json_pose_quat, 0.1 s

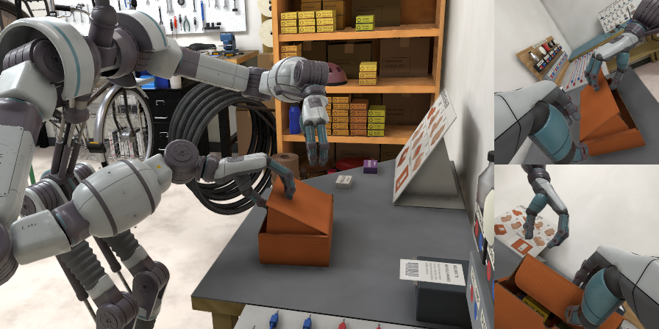R 633 -99 129, 54 24 -81, 76 28 59, 37, tips 22 27 153, 30 85 155, 6 85 154. L 681 78 176, 7 -16 -99, -41 90 -17, 46, tips 21 -25 153, 30 -91 155, 6 -91 154. Base. Camera 993 -1142 591, -36 87 -32, 93 37 -6
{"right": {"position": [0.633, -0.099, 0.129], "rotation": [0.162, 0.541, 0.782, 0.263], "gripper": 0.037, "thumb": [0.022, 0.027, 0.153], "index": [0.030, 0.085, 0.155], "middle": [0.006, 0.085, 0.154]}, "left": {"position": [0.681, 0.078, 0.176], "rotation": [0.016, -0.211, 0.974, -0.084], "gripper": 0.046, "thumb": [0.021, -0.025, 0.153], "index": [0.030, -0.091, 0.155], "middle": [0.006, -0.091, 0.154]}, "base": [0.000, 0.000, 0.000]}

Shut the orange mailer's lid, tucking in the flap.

{"right": {"position": [0.632, -0.098, 0.122], "rotation": [0.151, 0.546, 0.787, 0.243], "gripper": 0.022, "thumb": [0.022, 0.031, 0.153], "index": [0.029, 0.082, 0.154]}, "left": {"thumb": [0.022, -0.025, 0.153], "index": [0.030, -0.090, 0.155]}}
